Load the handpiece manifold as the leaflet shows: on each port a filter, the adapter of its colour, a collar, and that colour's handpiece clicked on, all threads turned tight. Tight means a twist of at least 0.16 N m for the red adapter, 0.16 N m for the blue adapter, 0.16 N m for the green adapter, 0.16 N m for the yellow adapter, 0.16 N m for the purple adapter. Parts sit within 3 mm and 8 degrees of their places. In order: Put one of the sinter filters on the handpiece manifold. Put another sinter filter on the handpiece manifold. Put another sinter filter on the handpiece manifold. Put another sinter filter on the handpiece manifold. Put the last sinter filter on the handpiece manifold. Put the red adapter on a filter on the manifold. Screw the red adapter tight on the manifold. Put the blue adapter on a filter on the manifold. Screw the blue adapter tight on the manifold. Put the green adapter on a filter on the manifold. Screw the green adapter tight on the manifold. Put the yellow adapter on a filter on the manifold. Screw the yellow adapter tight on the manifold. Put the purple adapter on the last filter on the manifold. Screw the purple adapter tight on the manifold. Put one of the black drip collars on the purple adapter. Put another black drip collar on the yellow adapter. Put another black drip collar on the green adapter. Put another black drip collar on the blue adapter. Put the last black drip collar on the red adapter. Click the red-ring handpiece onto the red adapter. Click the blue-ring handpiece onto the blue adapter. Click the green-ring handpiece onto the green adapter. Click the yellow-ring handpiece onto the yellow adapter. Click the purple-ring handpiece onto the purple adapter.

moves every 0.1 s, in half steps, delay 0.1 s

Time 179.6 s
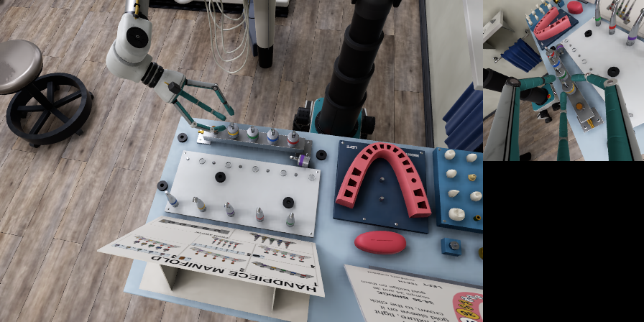C563 R476692380574564479434564461039t500474700i523512699m477513699e444612478

R510488500417412547500
R512490500419408546500
R512492500423404545500
R512494500427402545500
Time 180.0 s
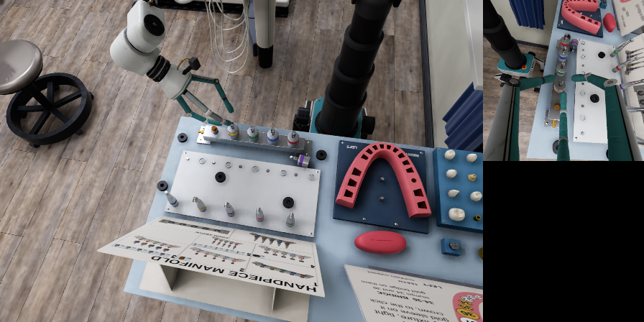C563 R477691379564574482460513409039t500474700i523513699m477513699e443609480

R510494500431398544500
R510494500435396543500
R512496500439392542500
R512496498441390542500
